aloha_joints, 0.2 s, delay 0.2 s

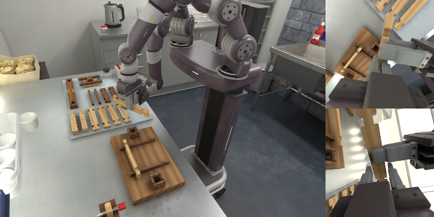R joints -26 36 79 71 1 -96 -90, 470 6 177, 90 43 1, -1 0 100, 42. L joints -20 34 22 90 -1 34 -44, 457 47 181, 0 1 -100, -90 -43 0, 11. Torso joints 797. Base. Camera 714 712 673, -43 -69 -58, -86 50 4
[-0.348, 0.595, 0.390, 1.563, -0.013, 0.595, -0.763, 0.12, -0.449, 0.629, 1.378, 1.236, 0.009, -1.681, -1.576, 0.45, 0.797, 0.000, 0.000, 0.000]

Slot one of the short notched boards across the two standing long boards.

[-0.341, 0.591, 0.394, 1.570, -0.012, 0.589, -0.788, 0.00, -0.433, 0.575, 1.429, 1.314, 0.010, -1.720, -1.585, 0.45, 0.797, 0.000, 0.000, 0.000]
